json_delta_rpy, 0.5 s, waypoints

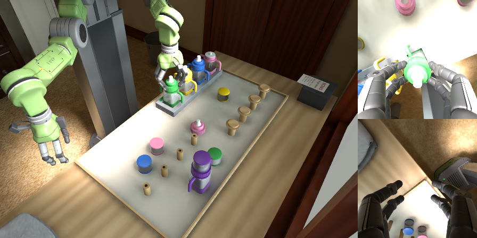R 293 -486 123, 0 0 -100, -79 62 0, 60, tips 19 -38 147, 18 38 146, -18 38 146, -18 -38 146. L 356 -21 131, 0 0 -100, -46 -89 0, 42, tips 19 29 146, 18 -29 146, -18 -28 146, -18 28 146. Base. Camera 883 -626 760, -43 54 -72, 78 62 0

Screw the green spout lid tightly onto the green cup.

{"right": {"position": {"x": 0.2, "y": 0.0, "z": -0.4}, "rotation": {"roll": 0.4, "pitch": -0.1, "yaw": -0.6}, "thumb": {"thumb_x": 0.0, "thumb_y": 0.2, "thumb_z": 0.0}, "index": {"index_x": 0.0, "index_y": 0.7, "index_z": 0.0}, "middle": {"middle_x": 0.0, "middle_y": 0.3, "middle_z": 0.0}, "ring": {"ring_x": 0.0, "ring_y": -0.5, "ring_z": 0.0}}, "left": {"position": {"x": 0.4, "y": 0.9, "z": -1.1}, "rotation": {"roll": 0.0, "pitch": 0.1, "yaw": -26.4}, "grip": 0.22, "thumb": {"thumb_x": -0.3, "thumb_y": -12.6, "thumb_z": -3.7}, "index": {"index_x": 2.0, "index_y": 18.6, "index_z": -5.8}, "middle": {"middle_x": 2.0, "middle_y": 16.7, "middle_z": -5.1}, "ring": {"ring_x": 2.0, "ring_y": -17.4, "ring_z": -5.1}}, "base": {"forward": 0.0, "left": -0.1, "turn_left": 0.0}}
